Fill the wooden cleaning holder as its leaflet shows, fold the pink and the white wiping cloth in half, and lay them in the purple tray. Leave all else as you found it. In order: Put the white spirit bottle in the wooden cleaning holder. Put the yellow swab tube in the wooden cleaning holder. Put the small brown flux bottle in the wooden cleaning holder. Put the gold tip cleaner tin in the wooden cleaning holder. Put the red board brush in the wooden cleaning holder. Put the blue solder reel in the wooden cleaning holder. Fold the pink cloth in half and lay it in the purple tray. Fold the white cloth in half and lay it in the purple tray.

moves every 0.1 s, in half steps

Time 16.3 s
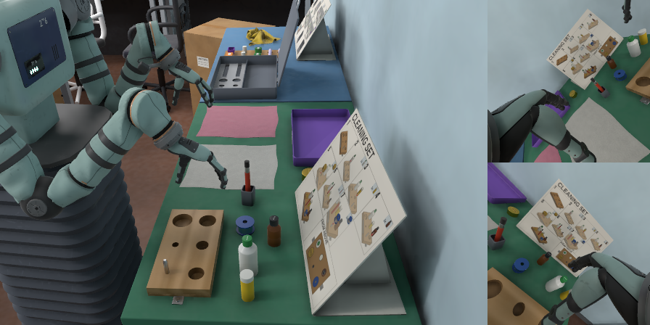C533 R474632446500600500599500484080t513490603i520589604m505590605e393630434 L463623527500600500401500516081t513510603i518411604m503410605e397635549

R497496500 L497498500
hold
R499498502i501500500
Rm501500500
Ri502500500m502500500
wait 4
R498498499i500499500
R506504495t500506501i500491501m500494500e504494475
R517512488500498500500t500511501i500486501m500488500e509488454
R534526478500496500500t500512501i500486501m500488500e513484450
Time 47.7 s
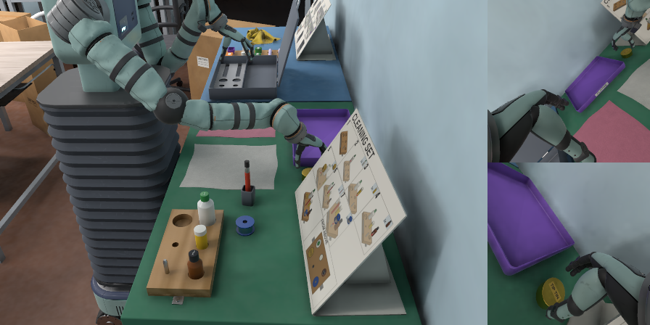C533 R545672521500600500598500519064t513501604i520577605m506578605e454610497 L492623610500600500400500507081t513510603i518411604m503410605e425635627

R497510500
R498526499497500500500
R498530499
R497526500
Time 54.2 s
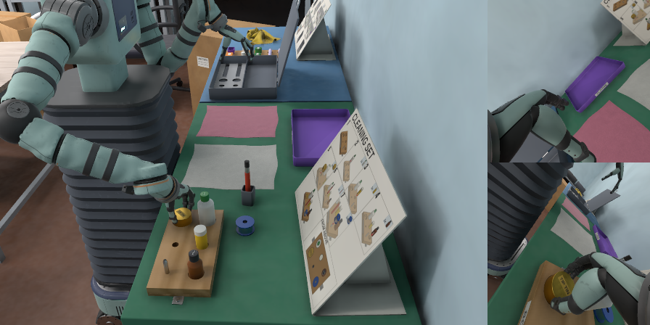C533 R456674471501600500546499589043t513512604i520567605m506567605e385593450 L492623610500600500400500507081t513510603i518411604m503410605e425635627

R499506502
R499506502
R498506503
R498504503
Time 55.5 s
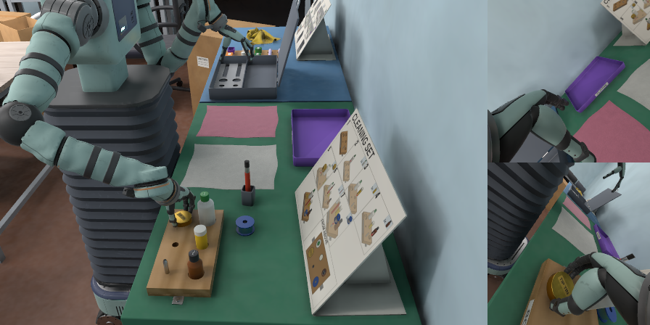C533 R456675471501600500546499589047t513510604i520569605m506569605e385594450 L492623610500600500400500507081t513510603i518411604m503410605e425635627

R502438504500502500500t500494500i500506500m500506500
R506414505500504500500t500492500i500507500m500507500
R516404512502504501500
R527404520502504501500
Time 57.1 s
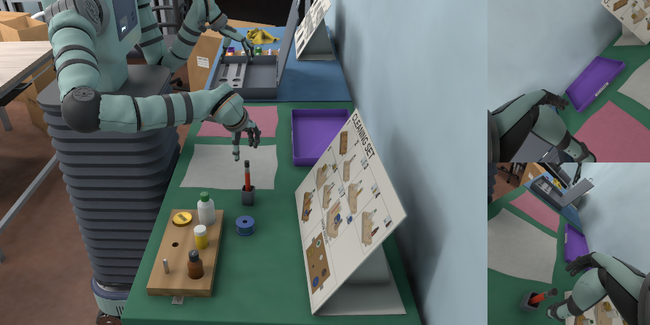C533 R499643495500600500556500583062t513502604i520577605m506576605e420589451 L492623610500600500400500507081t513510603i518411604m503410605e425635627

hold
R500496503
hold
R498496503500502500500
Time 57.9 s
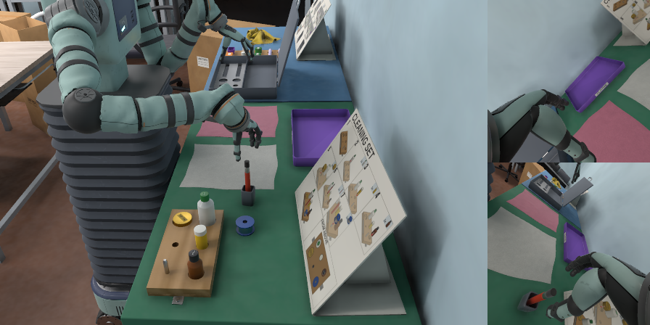C533 R499644496500600500557500582062t513502604i520576605m506576605e421590451 L492623610500600500400500507081t513510603i518411604m503410605e425635627

R497536500t500512500i500488500m500488500
R498544499t500512500i500488500m500488500
R497546500t500507500i500496500m500496500
R496546502t500506499i499497499m500497499
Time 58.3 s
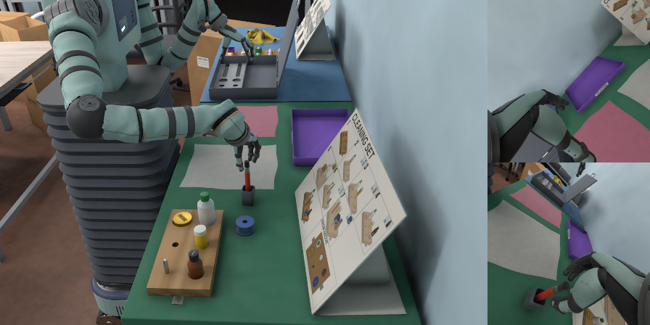C533 R499654495500600501557500582037t513514605i520564605m506564605e420595453 L492623610500600500400500507081t513510603i518411604m503410605e425635627

R499538502t500499500i500498500m500498500
R499526502t500503500i500496500m500496500
R498512503t500506499i500497500m500497499
R498502503t501518497i499492499m499492498
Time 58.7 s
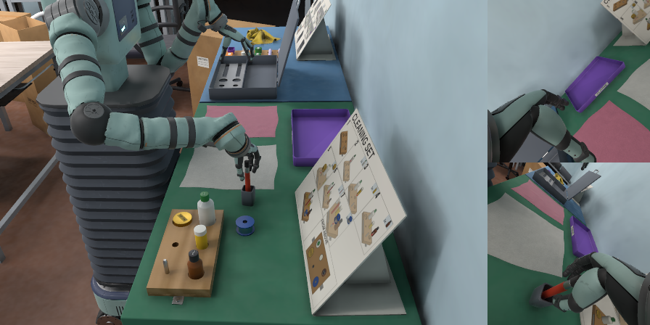C533 R499661495500600500557500582031t513517604i520561605m506561605e420599456 L492623610500600500400500507081t513510603i518411604m503410605e425635627

Rt499500500i500500501m499500500
Rt500506499i500496500m500496500
Rt499492501i501503500m500503501
Rt500495501i500501500
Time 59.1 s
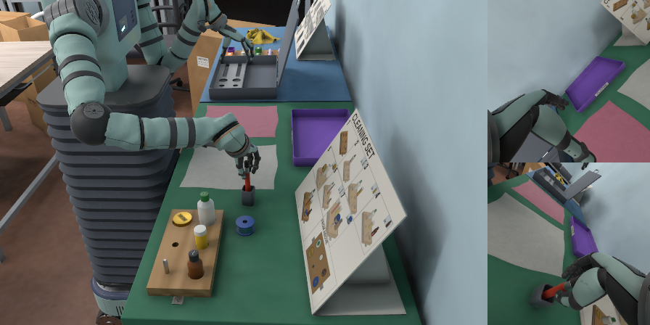C533 R499661495500600500557500582021t513524603i520558605m505558604e420599456 L492623610500600500400500507081t513510603i518411604m503410605e425635627

hold
hold
hold
hold
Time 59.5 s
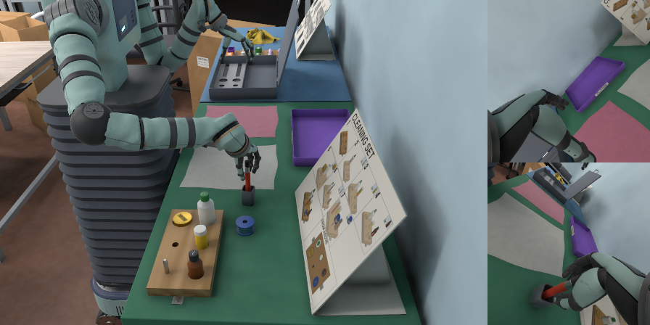C533 R499661495500600500557500582029t513519604i520560605m505560605e420599456 L492623610500600500400500507081t513510603i518411604m503410605e425635627

hold
Rt500504500i500496500m500498500
Rt500506500i500494500m500496500
hold
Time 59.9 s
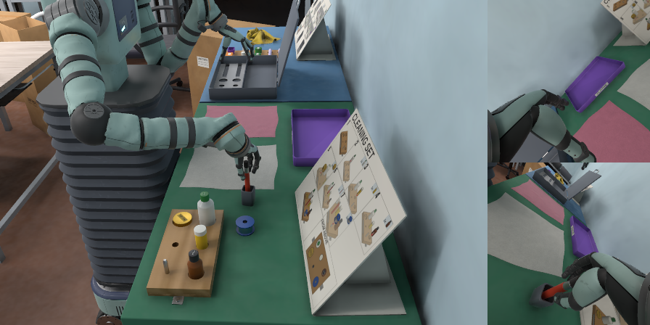C533 R499661495500600500557500582024t513521605i520557606m505559605e420599456 L492623610500600500400500507081t513510603i518411604m503410605e425635627

Rt500505500i500494500m500496501
Rt500504500i500494500m500496500
Rt500504500i500494500m500495500
Rt500504500i500494500m500495500
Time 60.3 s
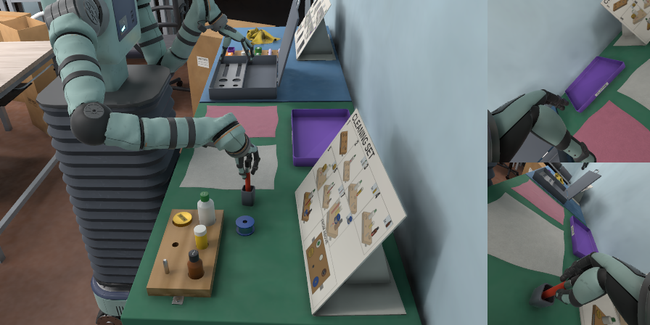C533 R499661495500600500557500582013t513527605i520550606m505554605e420599456 L492623610500600500400500507081t513510603i518411604m503410605e425635627

Rt500504500i500494500m500495500
Rt500501500m500495500
Rt500499500i500499499m500495500
Rt500505498i499496498m500499499
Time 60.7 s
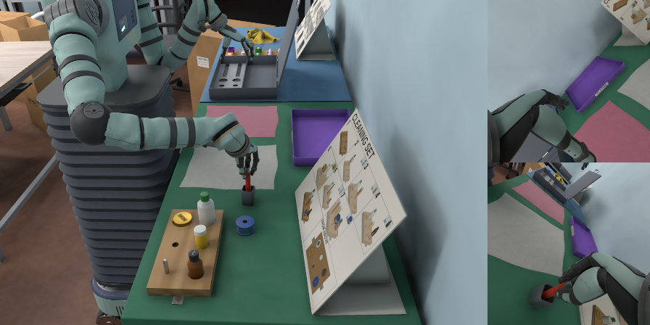C533 R499661495500600500557500582008t513526605i520546606m505549606e420599456 L492623610500600500400500507081t513510603i518411604m503410605e425635627

Rt501513496i499494498m500497498
Rt502518494i498492498m500496497
Rt501513496i499494498
R499494502
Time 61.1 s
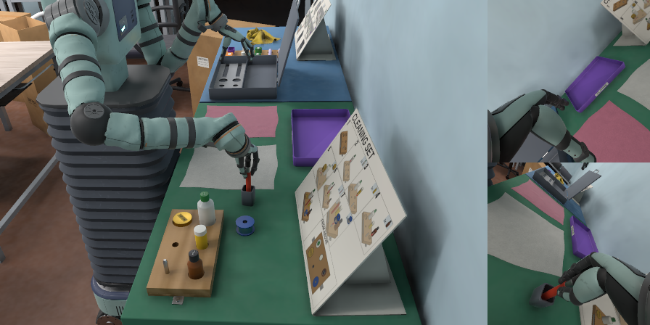C533 R499661495500600500557500582005t513530604i520545606m505550605e420599456 L492623610500600500400500507081t513510603i518411604m503410605e425635627

R499480502i498494497m500494497
R499462502
R497434500
R495414496
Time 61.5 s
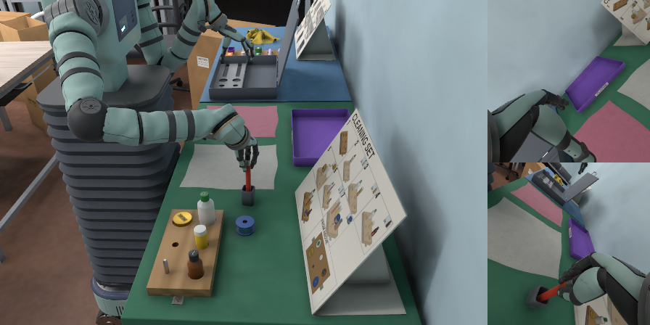C533 R499653495500600500557500582005t512530604i520545605m505550605e420594453 L492623610500600500400500507081t513510603i518411604m503410605e425635627

R488414476t502512496
R479426452t502514496i499493498m499493497
R467454428t502515494i498492497m499492496
R459478414
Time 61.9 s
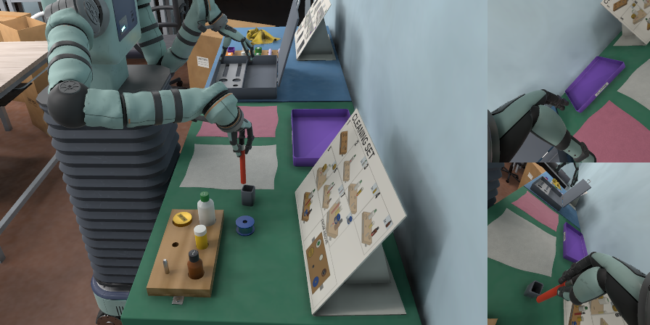C533 R495638485500600500557500582004t513530604i520545606m505550605e414583447 L492623610500600500400500507081t513510603i518411604m503410605e425635627

R453492412t502515494
R446496415
R436496422
R428498429
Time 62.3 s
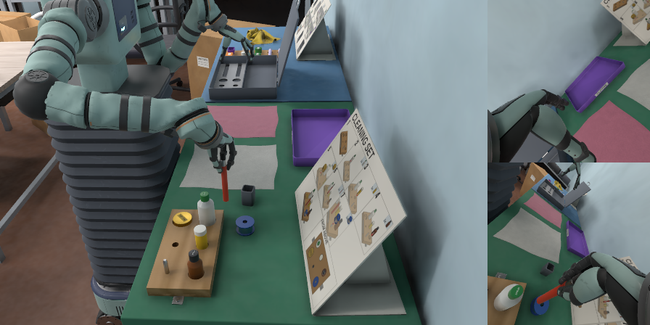C533 R483638466500600501557499582004t513530604i520545605m504550605e402576444 L492623610500600500400500507081t513510603i518411604m503410605e425635627

R421498438
R415498446
R412506454498498499500
R414522461
